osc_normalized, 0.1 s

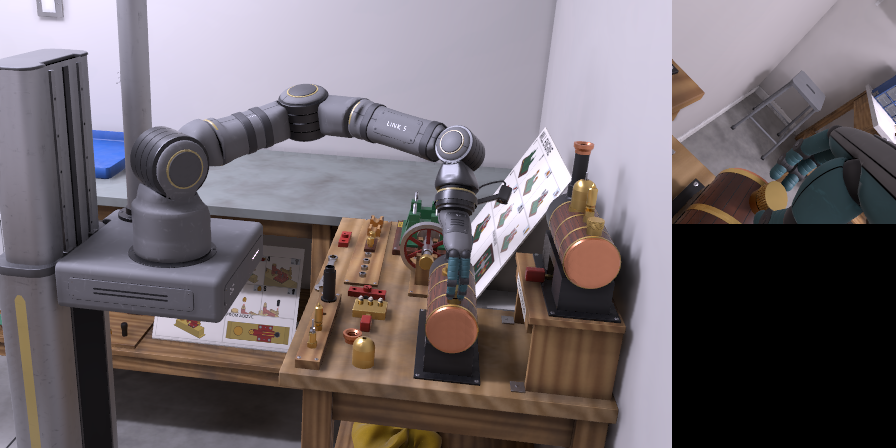R 543 -84 149, 0 1 -100, -1 -100 -1, 28, tips 12 19 105, 20 59 105, 5 60 105. Base. Camera 505 -1173 636, -13 93 -34, 99 15 4

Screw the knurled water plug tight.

[0.000, 0.001, -0.002, 0.000, 0.000, 0.356, 0.31, 0.007, 0.007, 0.000, 0.000, 0.000, 0.000, 0.000, 0.000, 0.000, 0.000, 0.000, 0.000]
